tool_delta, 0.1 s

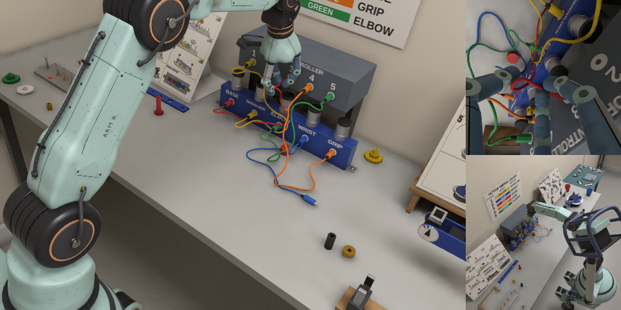R 166 538 953, 17 97 20, 60 -26 76, 23, tips 0 -39 147, 8 4 148, -10 4 148. Base. Camera 729, 5 64 77, 100 -8 0

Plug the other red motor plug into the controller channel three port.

R498509504500500500496t500500500i486497492m511503496
